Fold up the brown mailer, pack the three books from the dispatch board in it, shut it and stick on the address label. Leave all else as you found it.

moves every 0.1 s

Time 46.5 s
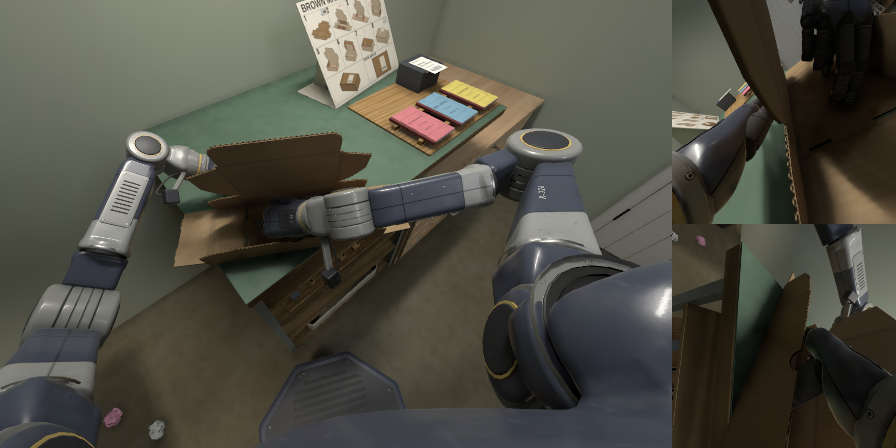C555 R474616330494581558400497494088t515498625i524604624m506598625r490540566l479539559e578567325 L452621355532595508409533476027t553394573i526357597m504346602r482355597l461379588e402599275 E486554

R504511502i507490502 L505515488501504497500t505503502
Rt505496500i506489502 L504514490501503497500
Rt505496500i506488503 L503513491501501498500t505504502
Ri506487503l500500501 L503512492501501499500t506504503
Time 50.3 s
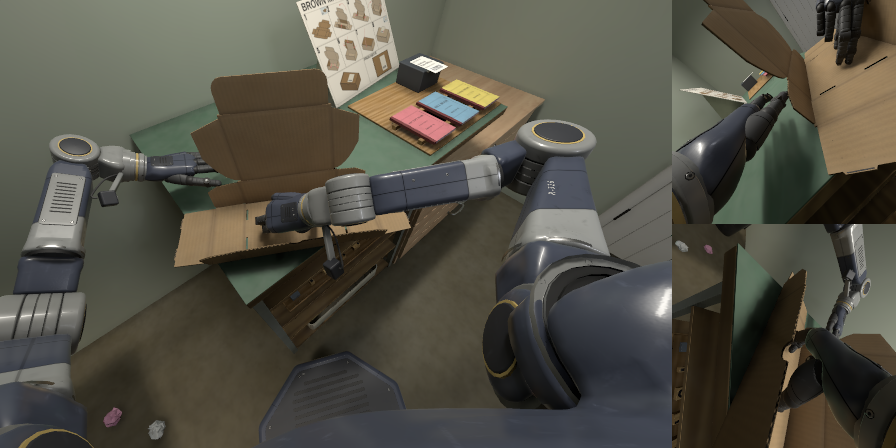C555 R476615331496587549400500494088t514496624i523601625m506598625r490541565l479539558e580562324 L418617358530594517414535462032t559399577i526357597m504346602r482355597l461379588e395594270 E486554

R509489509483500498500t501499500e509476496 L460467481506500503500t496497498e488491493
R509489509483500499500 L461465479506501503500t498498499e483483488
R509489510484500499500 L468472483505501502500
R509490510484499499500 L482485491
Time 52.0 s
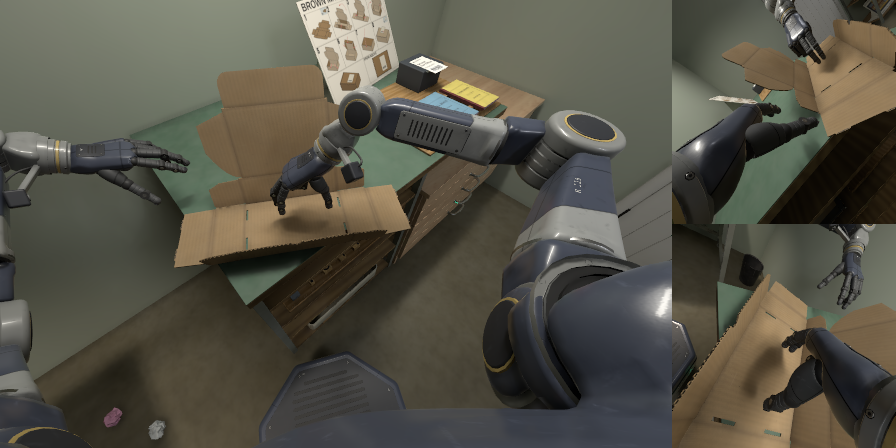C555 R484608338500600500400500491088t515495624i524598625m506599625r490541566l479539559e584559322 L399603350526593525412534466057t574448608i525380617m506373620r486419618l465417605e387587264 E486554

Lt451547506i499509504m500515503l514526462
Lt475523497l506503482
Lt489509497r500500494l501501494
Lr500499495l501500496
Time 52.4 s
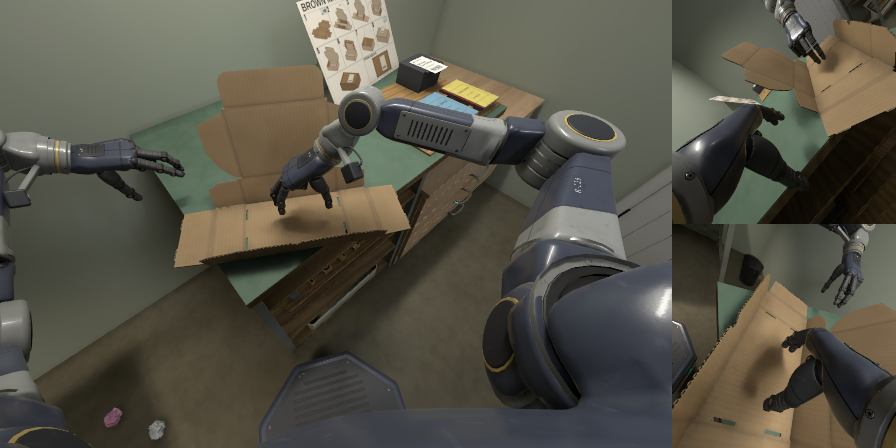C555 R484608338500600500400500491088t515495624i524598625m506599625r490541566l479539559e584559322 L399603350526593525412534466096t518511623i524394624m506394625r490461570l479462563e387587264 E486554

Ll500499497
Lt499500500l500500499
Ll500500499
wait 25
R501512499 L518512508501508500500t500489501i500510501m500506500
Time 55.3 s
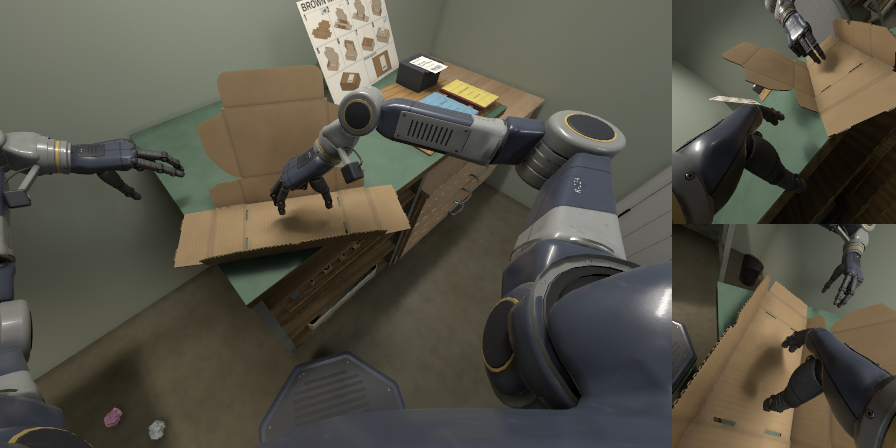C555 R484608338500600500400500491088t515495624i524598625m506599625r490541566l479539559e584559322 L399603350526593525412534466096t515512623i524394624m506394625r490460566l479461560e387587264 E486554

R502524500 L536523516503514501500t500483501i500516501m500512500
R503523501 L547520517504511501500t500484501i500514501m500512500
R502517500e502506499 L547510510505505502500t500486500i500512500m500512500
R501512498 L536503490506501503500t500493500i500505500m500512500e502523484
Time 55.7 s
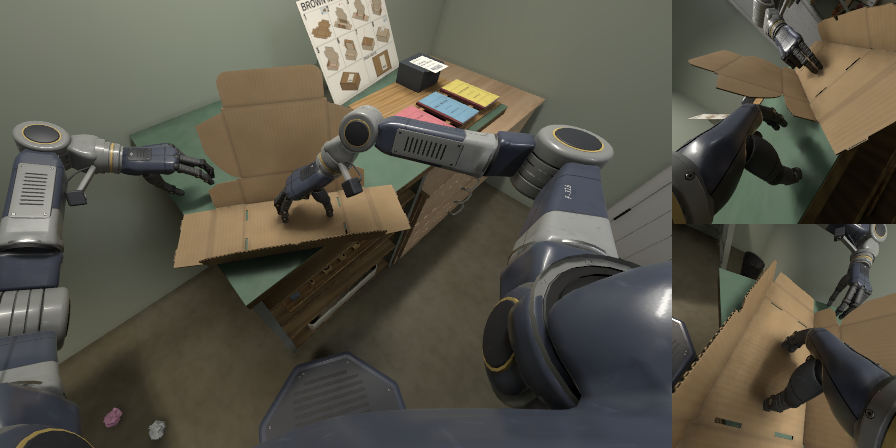C555 R484616338499600500400499491088t515495624i524598625m506598625r490541566l479539559e584564321 L417610356529592526408534482069t515494624i524411626m506408625r490460566l479461560e393591270 E486554

R501514498 L523500471507498504500t500494500i500504500m500511500e496528467
R501514498 L517499464508497504500i500504500m500505500e498530461
L519500465509497506500t500497500i500502500m501500500
Ri500501500m501504502 L526500470511496508500t500489499i500505499m500504499r500500498l500499498
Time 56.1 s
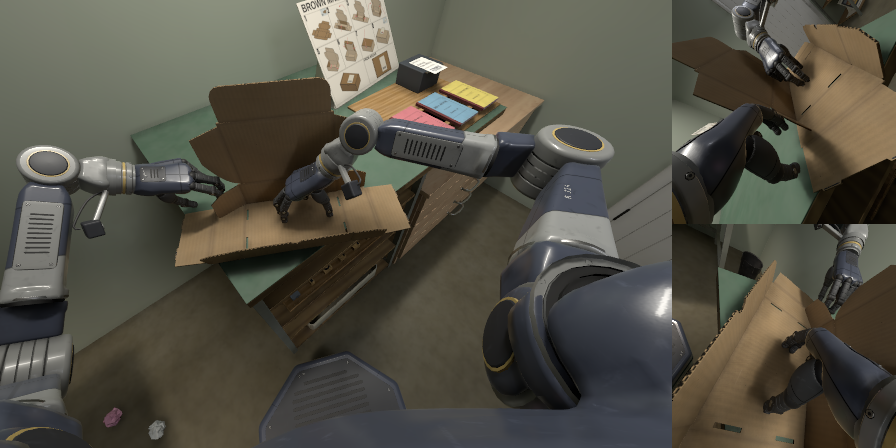C555 R483617339498600501400499491089t514493624i524598625m506596624r490541566l479539559e584564323 L426610344520590538406529482055t515488624i523418625m506417625r490460566l479461560e393604255 E486554

Rt501503501 L532500476513496510500t501482498i500508499m500508498r500500497l501500497
Rt501504501m501505502 L537503485513497511500t500502500i501500500m500501500r500500501l500500501
L538506495512498510500l500500502
Rt502504501m501506503 L537509508511499508500m501494502r500500502e513512499
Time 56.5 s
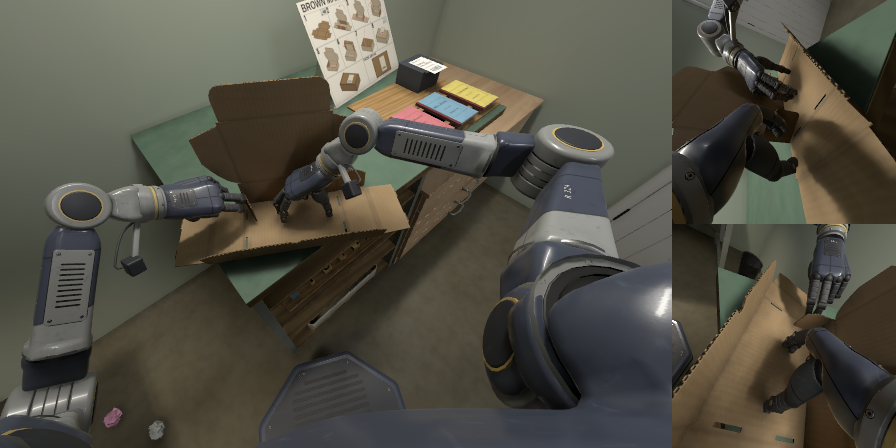C555 R483616339498600501400499491089t514493624i524599625m506596624r490541566l479539559e584564323 L438611338506584554404519481043t516480624i523421625m506422624r490460565l479461559e400615246 E486554

R503514499 L532510516509499506500m500496501
Rt502504501m501506502 L519506512
Rt501504501m501507502 L506502504m500497500
Rt501504501 L499500501501500500500
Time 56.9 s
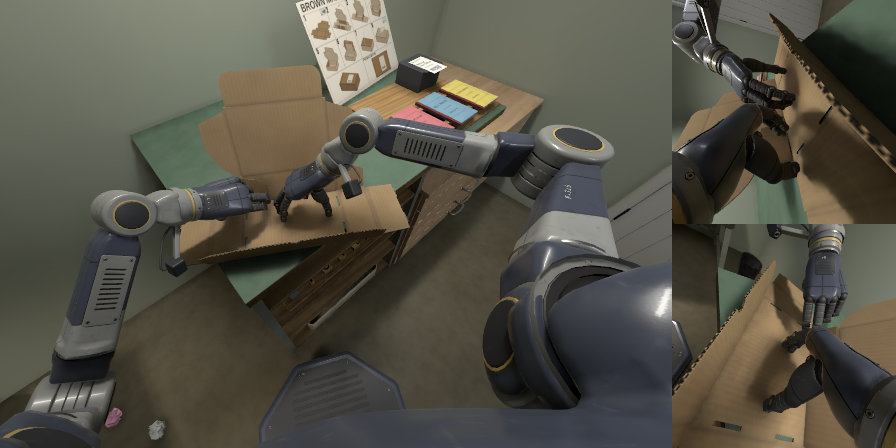C555 R483616339498600501400498491089t515494624i524599625m507597625r490541566l479539559e584564323 L449614343499578562403514481054t515487624i524419625m506418625r490460566l479461560e402616248 E486554

Rm500507502 L498499498500500500500
Rt501505501m500508501 L495494485495501497500m500499500
L488489473490502494500
L476490474488502492500m500501500
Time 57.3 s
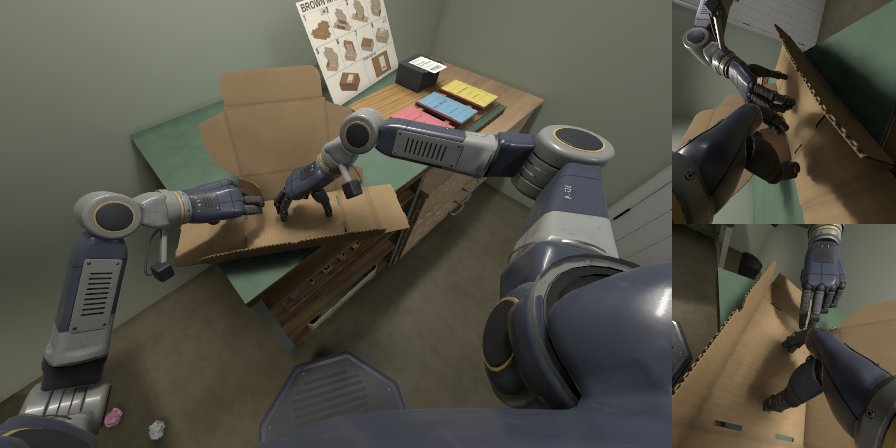C555 R483616339498600501400498491088t515495624i524599625m507597625r490541566l479539559e584564323 L447612338502581559403516481054t515487624i524419625m506417625r490460566l479461560e401616246 E486554

Rm500508501 L465493482489503491500
Rm500509501 L459495487490503491500m500502500
L458496486489503491500e485487494
L459498477488503491500e486488490
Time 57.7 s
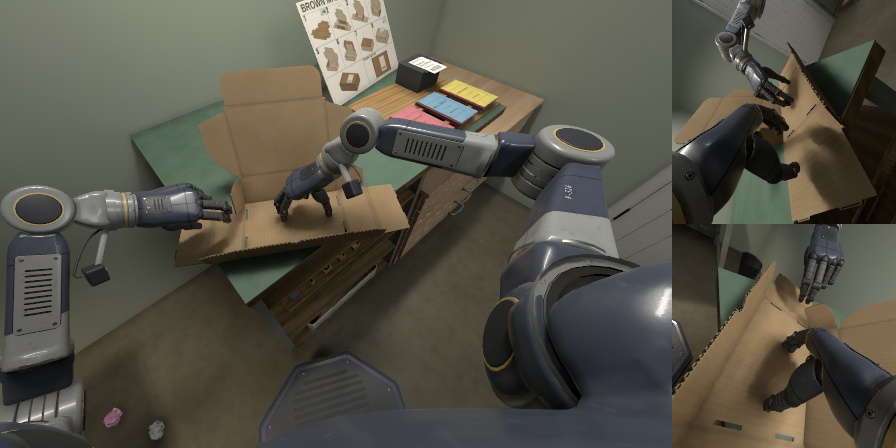C555 R483616340498600501400498491088t515495624i524599625m507597625r490541566l479539559e584564323 L431609328517589543405527482054t515487624i524419625m506418625r490460566l479461560e396612242 E486554

L463500466487504492500
Rm500510501 L474501459488504493500
L486501456490504495500e496499474
L499501452492503497500e495497462
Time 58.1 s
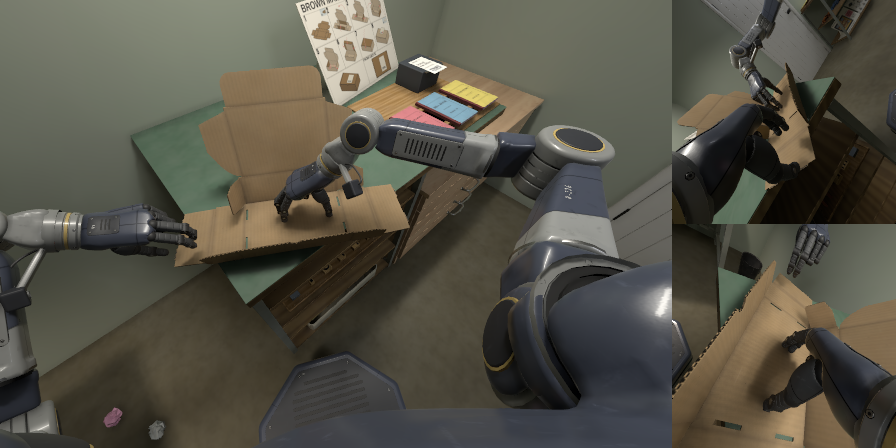C555 R483616340498600501400498491088t515495624i524599625m507597625r490541566l479539559e584564323 L420609311529592527408534482054t515487624i524419625m506419625r490460566l479461560e393611234 E486554

L510502453494502499500e496494456
Rm499511501 L525502468496501499500e500497467
L534502488497501500500e503502488
Rm500511500 L525501512497501501500e495496513
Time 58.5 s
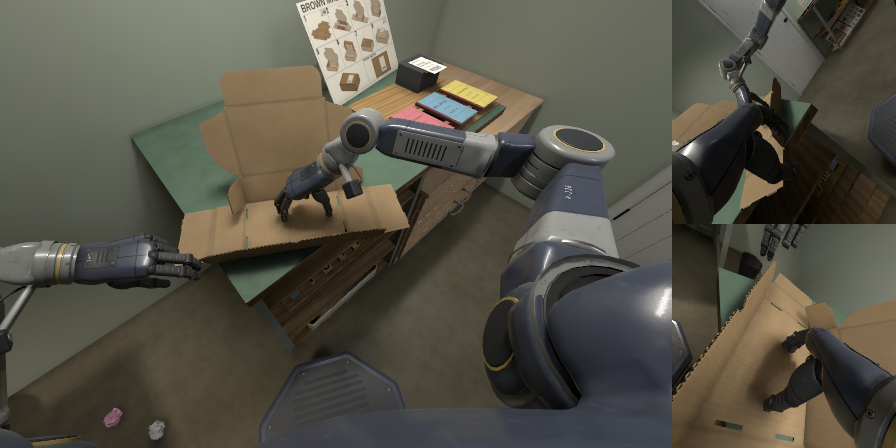C555 R483616340498600501400498491088t515495624i524599625m506597625r490541566l479539559e584565323 L427610297530593521408534482054t515487624i524419625m506419625r490460566l479461560e393610221 E486554

Rt502505500m500511500 L510500530496502502500e485486529
Rm500511500 L504499538495502503500e481480539
L507498539494501504500e484479542
L515500536494501506500e489479543
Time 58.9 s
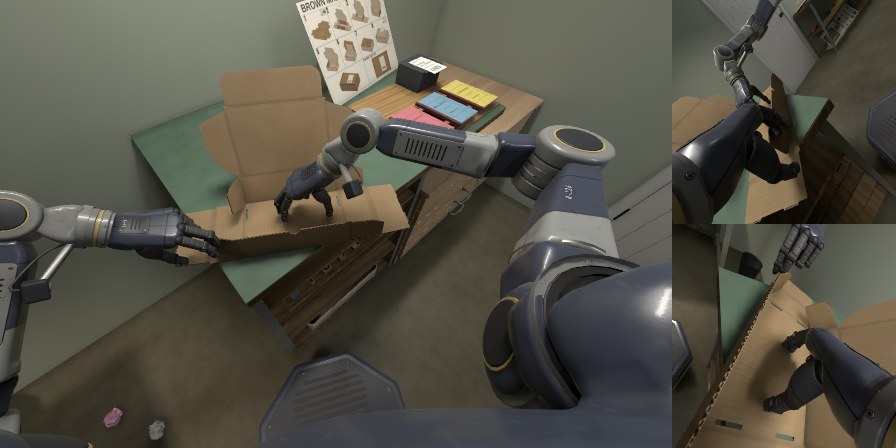C555 R484616340498600501400498491088t515495624i524599625m506598625r490541566l479539559e584564323 L433609311526596513406528482053t515487624i524419625m507420625r490460566l479461560e386603237 E486554

Rt502505501m500511500 L522502533494501506500m499498500e495480542
Rt502505502 L527505526493500506500m499498500
L532507517493500505500m499497500
L535509505493501504500
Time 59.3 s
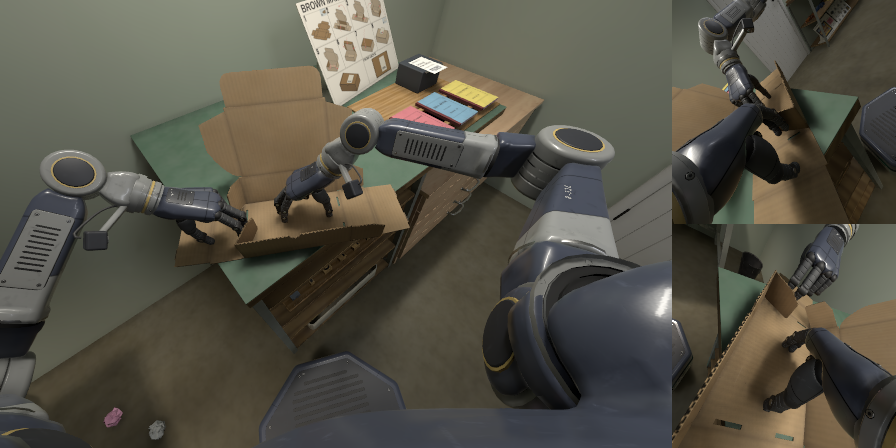C555 R483616339498600501400498491088t515495624i524599625m507598625r490541566l479539559e584564323 L444612322517598502403517481053t515487624i524420625m506419625r490460566l479461560e386596253 E486554

Rm500512500 L533509496494501503500
L521506494m500501500
Rt501504501 L507502498499500500500
Li500498500e498497500
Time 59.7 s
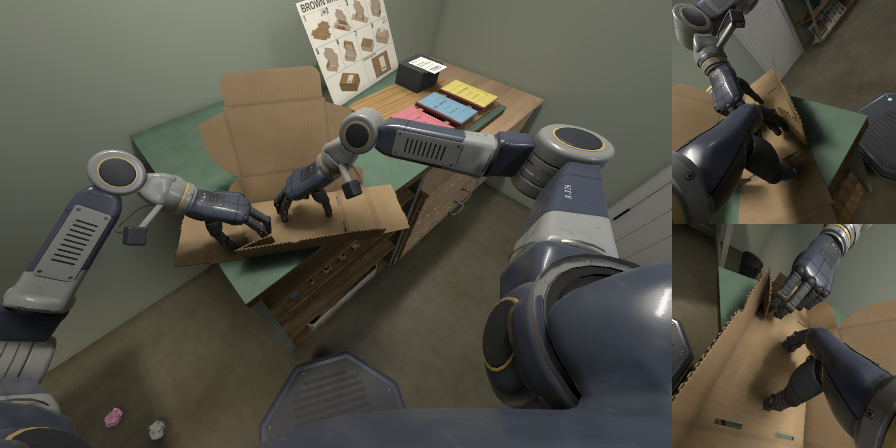C555 R483616340499600501400499491088t515496625i524599625m507599625r490541566l479539559e584564323 L453614320514599496403513481053t515487624i524420625m506418625r490460566l479461560e388596258 E486554

Rm499511501 L496499502
L484496512503500498500
L470492521505500495500
Rt501503500 L458494513505499493500
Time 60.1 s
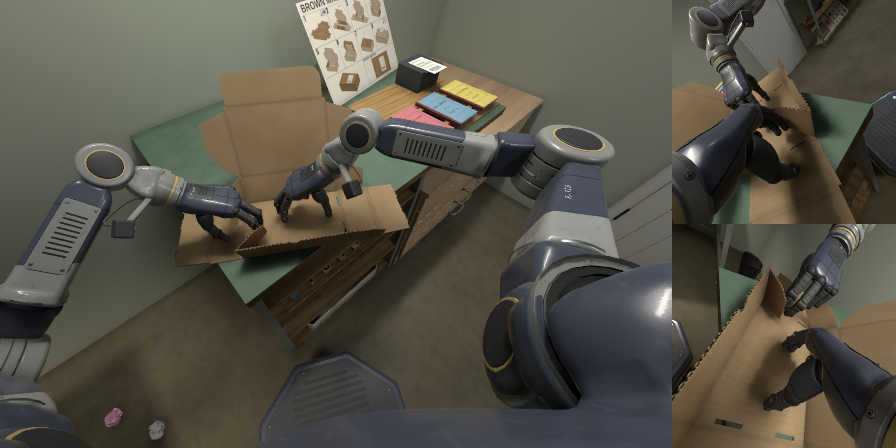C555 R483616340498600501400498491088t515496625i524599625m506599625r490541566l479539559e584564323 L449613324517599499403516481054t515487624i523418625m506419625r490460566l479461560e387595258 E486554

R501515498499500498500 L451498500505499493500i500501500e494505478
L447501495504499491500e494505477
L447502495503500489500e496504483
Rt502503501m500511500 L447504497503500488500e498502490
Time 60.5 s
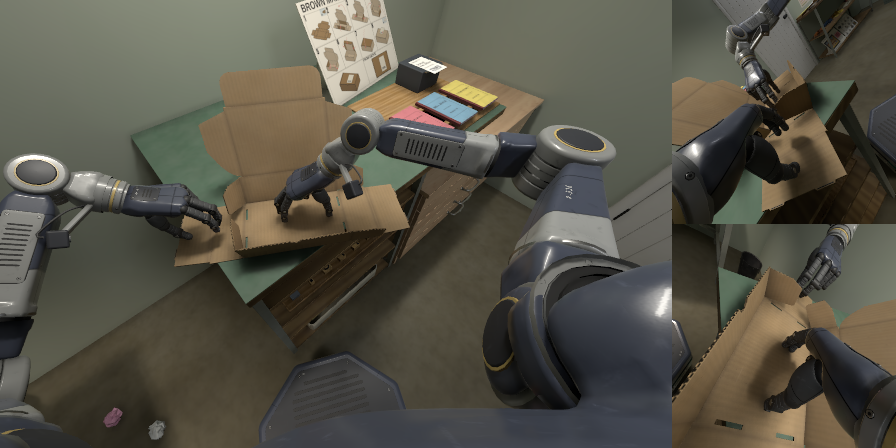C555 R483616340498600501400498492088t514495624i524599625m506599625r490541566l479539559e584564323 L425611325532595506407532482054t515487624i523419625m506419625r490460566l479461560e385597249 E486554

L451505499503500488500e499499497
L470504500502500492500
L490502500
Rt502503501
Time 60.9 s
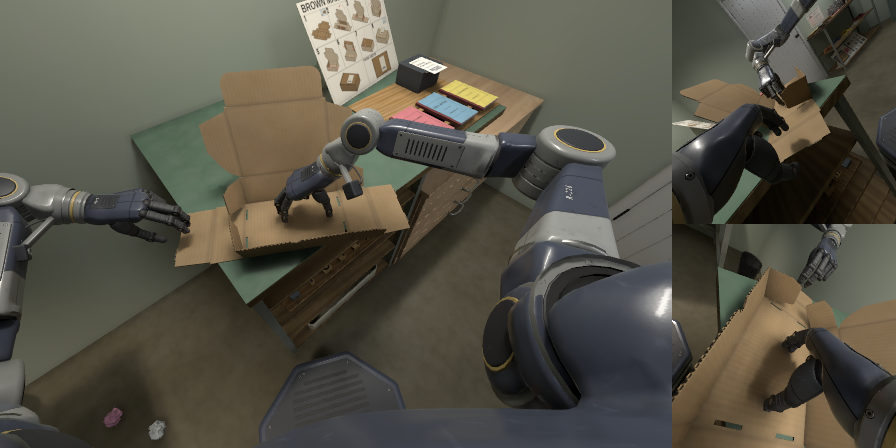C555 R484616339498600501400498492088t515495624i524599625m506598625r490541566l479539559e584564323 L412613324543590509412544483054t515487624i523419625m506419625r490460566l479461560e385597248 E486554

hold
hold
hold
L500501501
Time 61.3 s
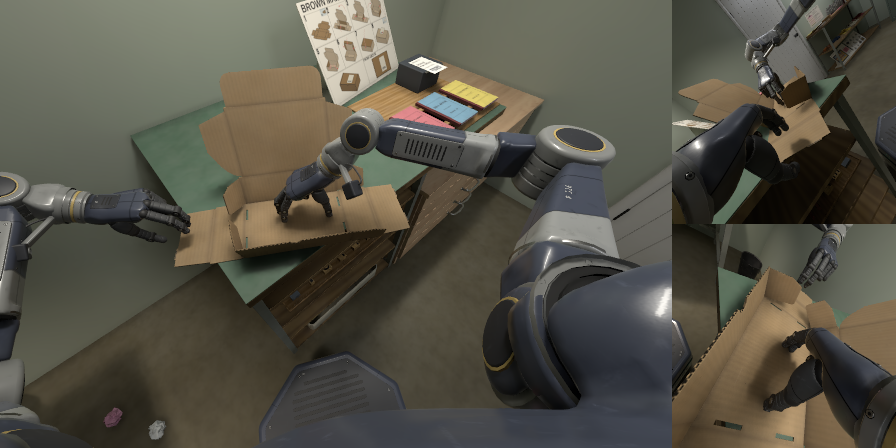C555 R483616339498600501400498492089t515495625i524599625m506599625r490541566l479539559e584564323 L412613324543590509412544483054t515487624i523419625m506419625r490460566l479461560e385597248 E486554

Rt503503500 L500501502
hold
hold
hold
hold
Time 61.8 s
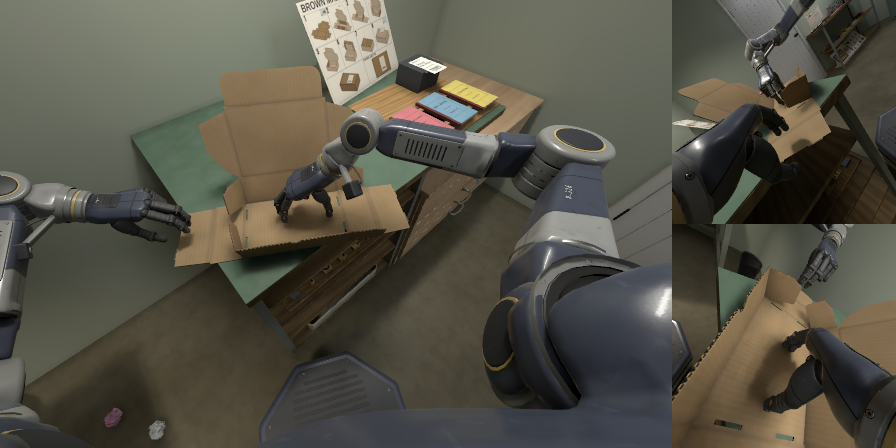C555 R483616339498600501400498492089t515495624i524599625m506599625r490541566l479539559e584564323 L412613325543590509412544483054t515487624i523419625m506419625r490460566l479461560e385597249 E486554

L481512495501500493500t500502500i500498500m501498500
L464525491502500487500
Rt503503501 L467533492502500484500
L482534496503500485500
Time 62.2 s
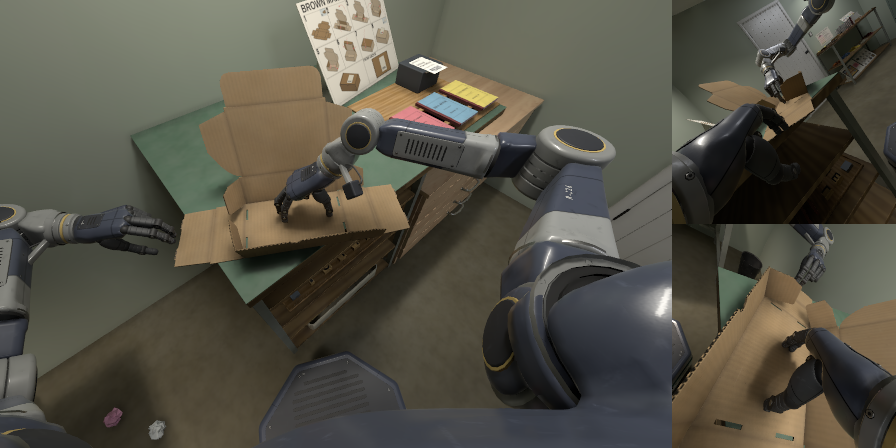C555 R484616340498600501400498492089t515495624i524599625m506599625r490541566l479539559e584564323 L402621322557582511420558484057t515489624i523417625m507417625r490460566l479461560e386599250 E486554

L503528501503500488500
L519516504502501491500e509511503
Rm499510500 L521498504501501494500
L519486503500501496500m500497501
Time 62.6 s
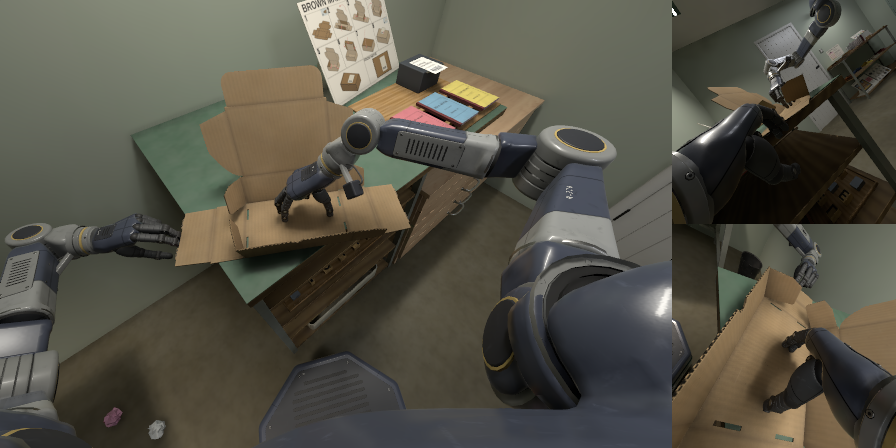C555 R484616340498600501400498492090t515494624i524599625m506598625r490541566l479539559e585564323 L406626323570570514431571486050t515489624i523421625m506427623r490460566l479461560e390602252 E486554

L525480505500501496500m500491502
R502514498t503506502 L532480507500501496500m500486502
Rm499515501 L534483507500501497500i501493501m500484503
Rt503509502m500517501 L533487507499501499500i501493500m500484503
